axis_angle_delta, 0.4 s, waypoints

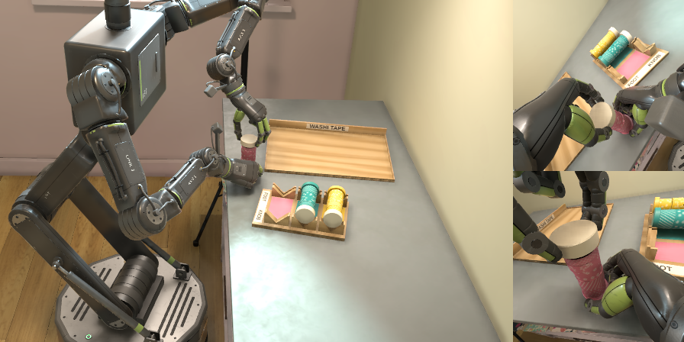R 363 86 14, -6 72 -70, 100 8 0, 30, tips 16 15 124, 14 75 125, 6 45 63, -10 41 57, -22 41 51. L 362 89 131, 0 0 -100, -98 22 0, 43, tips 16 -17 124, 24 -75 126, 5 -75 125, -10 -41 57, -22 -41 52. Base. Camera 646 -1457 1081, -14 82 -56, 98 20 5

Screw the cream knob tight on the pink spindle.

right position: 0.0 0.1 -0.1; rotation: -0.95 -0.02 -0.32 0.1; gripper: 1.4; thumb: 0.1 3.2 -0.8; index: 0.5 -3.0 -0.9; middle: 0.0 0.0 0.0; ring: -0.1 0.1 -0.1; little: 0.0 0.1 -0.1
left position: -0.1 0.0 0.0; rotation: 0.00 -0.01 -1.00 41.3; gripper: 2.8; thumb: 0.0 -3.0 -0.8; index: -0.2 1.6 -0.3; middle: 0.0 1.6 -0.5; ring: 0.0 -0.2 -0.1; little: 0.0 0.0 0.0
base: 0.0 0.0 0.0
